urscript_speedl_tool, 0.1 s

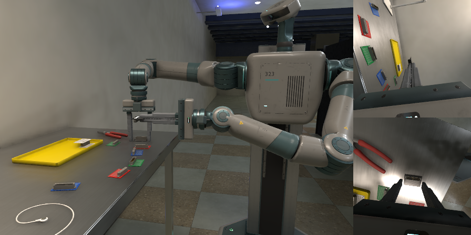R -157 262 1019, 0 100 0, 100 0 -7, 67. L -110 137 805, -99 0 13, 0 -100 0, 1. Camera 274, 0 17 99, 100 0 0

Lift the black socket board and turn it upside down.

speedl(in_tool([0.000, 0.000, 0.000, 0.00, 0.00, 0.00]), a=5) # right
rq_move(122) # right
speedl(in_tool([0.000, 0.000, 0.000, 0.00, 0.00, 0.00]), a=5) # left
rq_move(254) # left
